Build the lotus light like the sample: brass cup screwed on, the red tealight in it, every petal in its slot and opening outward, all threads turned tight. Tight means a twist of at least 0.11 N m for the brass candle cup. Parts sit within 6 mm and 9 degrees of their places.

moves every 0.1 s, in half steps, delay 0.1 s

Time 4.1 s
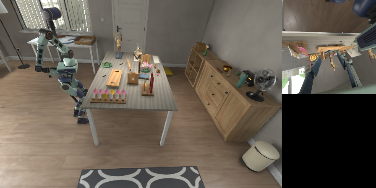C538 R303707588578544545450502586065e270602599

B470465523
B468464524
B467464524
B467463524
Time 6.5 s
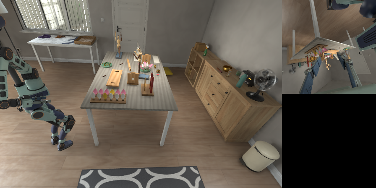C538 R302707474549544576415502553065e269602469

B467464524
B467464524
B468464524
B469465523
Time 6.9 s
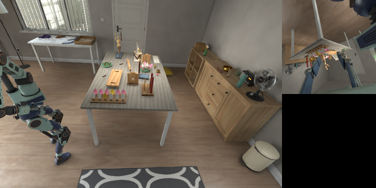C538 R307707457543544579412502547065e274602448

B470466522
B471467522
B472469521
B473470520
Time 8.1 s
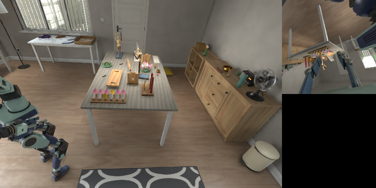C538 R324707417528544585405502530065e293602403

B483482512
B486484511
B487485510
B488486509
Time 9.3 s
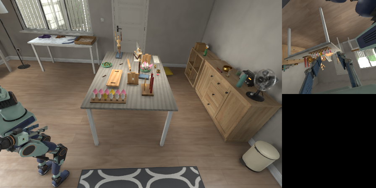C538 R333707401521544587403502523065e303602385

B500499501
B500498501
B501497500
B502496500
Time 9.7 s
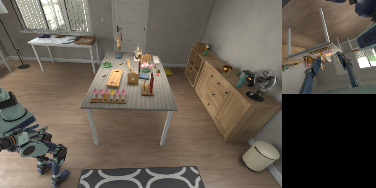C538 R333707401521544587403502523065e304602385

B502494500
B502493500
B502492501
B502492501
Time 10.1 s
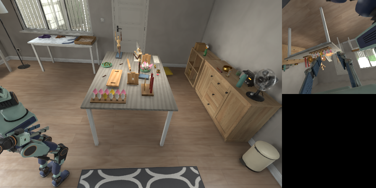C538 R336707401521544587403502523065e306602385

B503491500
B504490500
B504488501
B504487501
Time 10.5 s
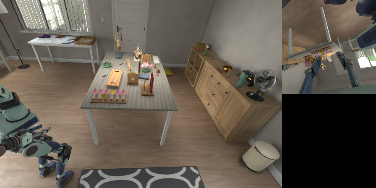C538 R340707400521544587403502523065e310602384

B504487501
B504486501
B505485501
B506483500
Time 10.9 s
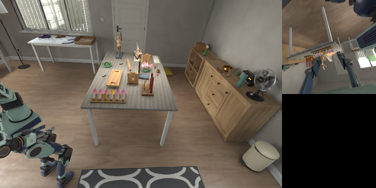C538 R346707400521544587403502522065e317602383

B506482500
B506482501
B506481502
B506480501
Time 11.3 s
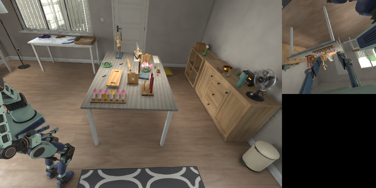C538 R354707399521544587403502522065e325602382

B507479501
B507478501
B507477501
B508476501
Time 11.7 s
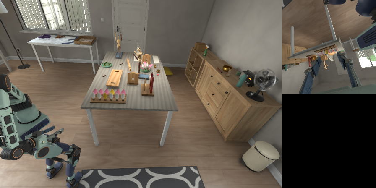C538 R364707398520544587402502522065e334602381

B508475501
B508474502
B508474502
B509473501
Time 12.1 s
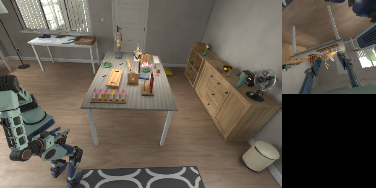C538 R376707397520544588402502522065e346602380

B509472501
B509471502
B510471502
B510470501
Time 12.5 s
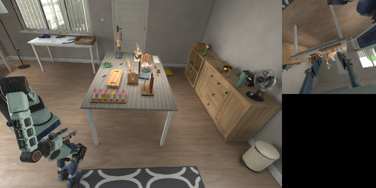C538 R389707396520544588402502521065e359602379

B510469501
B510469502
B510468502
B510467502
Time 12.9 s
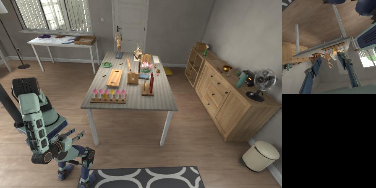C538 R403707394519544588402502521065e374602377

B511467502
B511466502
B511466501
B511464501
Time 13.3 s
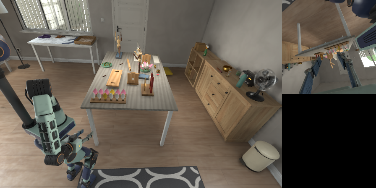C538 R419707393519544588402502520065e389602376

B512464502
B512464502
B512464502
B512463502
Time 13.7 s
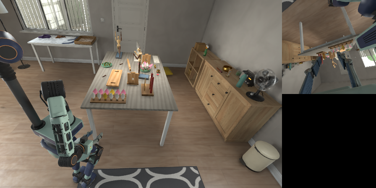C538 R435707392518544588402502520065e406602375

B512462502
B512461502
B512461502
B512462502
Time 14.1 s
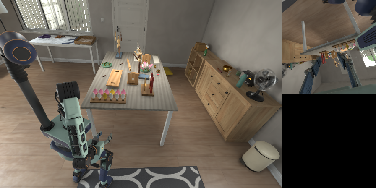C538 R453707391518544588402502519065e424602373

B513461502
B513461502
B513461502
B513460502
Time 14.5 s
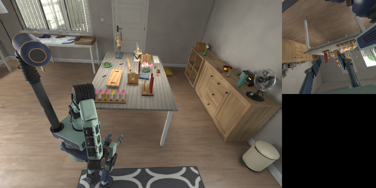C538 R471707389517544588402502518065e442602372

B513460502
B513459502
B513460502
B513459502
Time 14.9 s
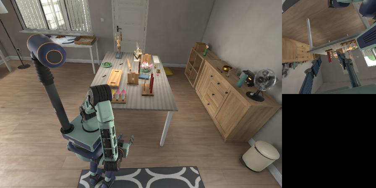C538 R490707388517544588402502518065e461602370

B513459502
B513460503
B513460503
B513459502
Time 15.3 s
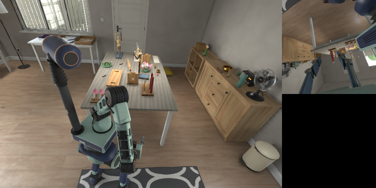C538 R509707387516544588401502517065e480602369

B513459502
B514459502
B514459502
B513459502
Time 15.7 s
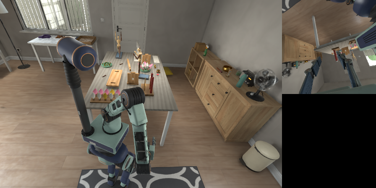C538 R528707386515544588401502516065e500602368

B513458502
B513459502
B513460502
B513459502
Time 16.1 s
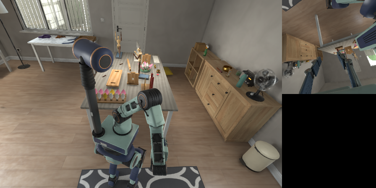C538 R547707386515544589401502516065e519602367

B513460502
B513461502
B513461502
B513460502
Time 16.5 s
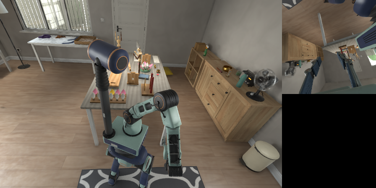C538 R566707385514544589401502515065e538602366

B512461502
B512462502
B512462502
B513461502
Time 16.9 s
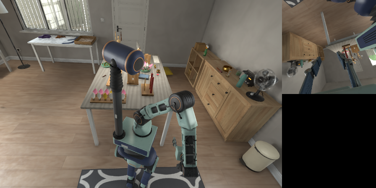C538 R584707385514544589401502514065e556602366

B512463502
B512463502
B512463502
B512463502
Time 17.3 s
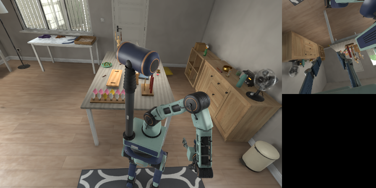C538 R602707384513544589401502514065e574602365

B511464502
B511465502
B511466502
B511467502
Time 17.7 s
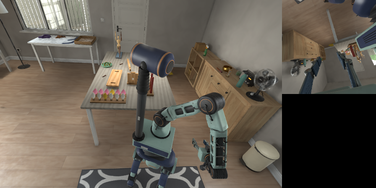C538 R619707384513544589401502513065e591602365

B511467502
B511467502
B510467501
B510468501
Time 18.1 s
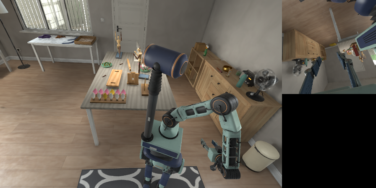C538 R635707384512544589401502513065e607602365

B510469502
B510470502
B509471501
B509472501
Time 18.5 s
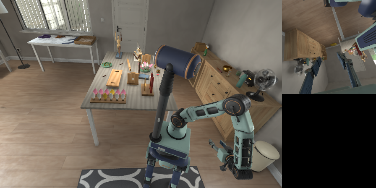C538 R649707384512544589401502512065e621602364

B509472502
B509473502
B508474501
B508475501
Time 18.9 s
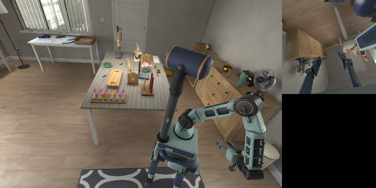C538 R662707384511544589401502512065e635602364

B508476501
B508477501
B507478501
B507478501
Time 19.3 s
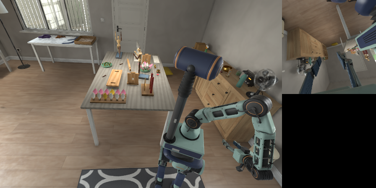C538 R674707384511544589401502511065e646602364

B507479501
B506480501
B506481501
B506481501
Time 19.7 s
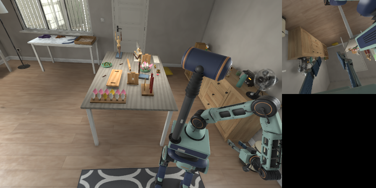C538 R684707384511544589401502511065e656602364

B506482501
B505484501
B505485501
B505486501
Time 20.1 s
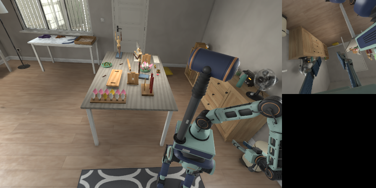C538 R692707384510544589401502511065e664602364

B504487501
B504488501
B503489501
B503490500
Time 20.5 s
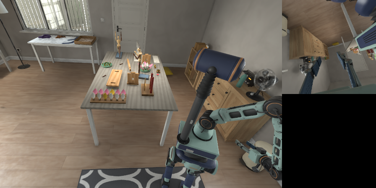C538 R698707384510544589401502510065e671602364

B503491500
B503492500
B502493501
B502494501
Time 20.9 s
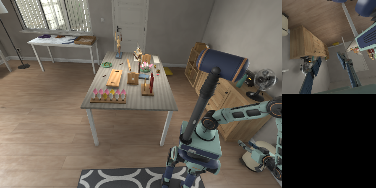C538 R702707384510544589401502510065e675602364

B502495500
B501496500
B501497500
B501498500
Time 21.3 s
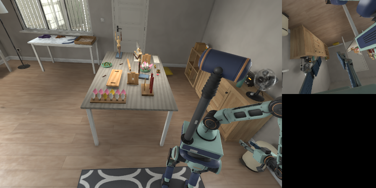C538 R705707384510544589401502510065e677602364

hold
B504496504
B512489513
B522481523
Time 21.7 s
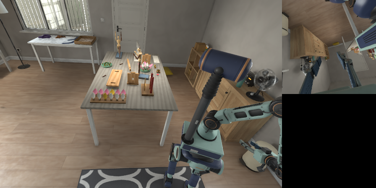C538 R706707385510544589401502510065e679602365

B530476530
B533473533
B533473533
B529476529
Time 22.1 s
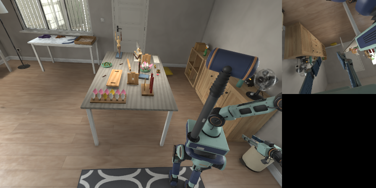C538 R720707399502544590400502502065e694602377

B522482522
B513489513
hold
hold
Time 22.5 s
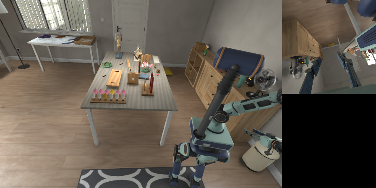C538 R731707413496544590400501494065e706602388

hold
hold
hold
hold
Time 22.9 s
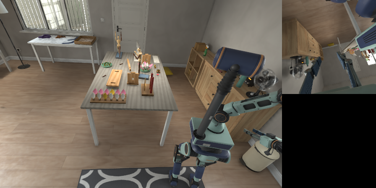C538 R730707412496544590400502495065e706602388

hold
B501499501
B503498503
B505496505
B507494507
B509492509
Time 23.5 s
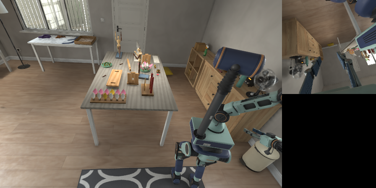C538 R731707414495544590400502494065e707602390

B511491511
B513490513
B515488515
B516486517
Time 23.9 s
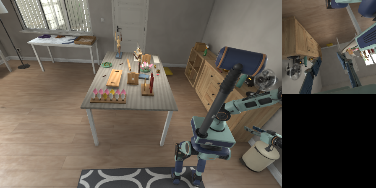C538 R736707420492544589400502490065e713602395

B519484519
B521483521
B523481522
B524480524
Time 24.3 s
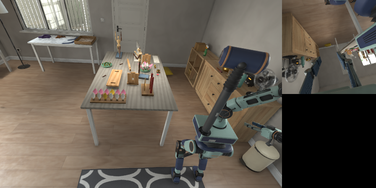C538 R743707432487544589401502485065e722602406

B526478526
B528477528
B530476529
B532475531
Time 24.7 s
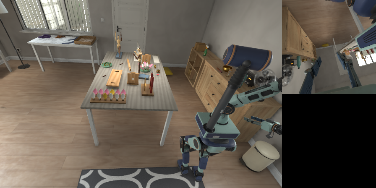C538 R753707449480544588403502477065e733602421

B533474533
B535472535
B536471536
B537470537
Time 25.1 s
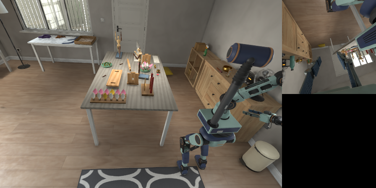C538 R762707471471544585406502467065e746602441

B539469539
B541468540
B542468541
B543467542
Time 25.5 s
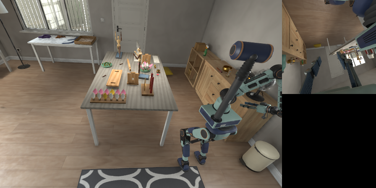C538 R771707498461544581410502456065e758602466

B544465543
B544464544
B546464545
B546464545
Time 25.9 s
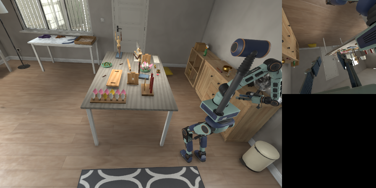C538 R776707529451544575417502445065e768602496

B547463546
B547463546
B548463547
B548463547
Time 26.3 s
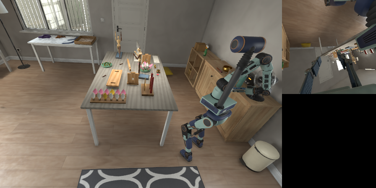C538 R778707563441544568425502433065e774602529

B549462548
B549462548
B548462547
B549462548
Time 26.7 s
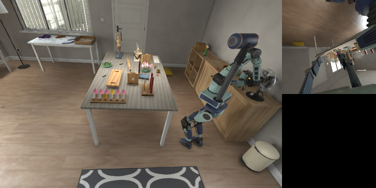C538 R774707598432544558436502423065e775602564

B548463548
B549462548
B548462547
B548462547
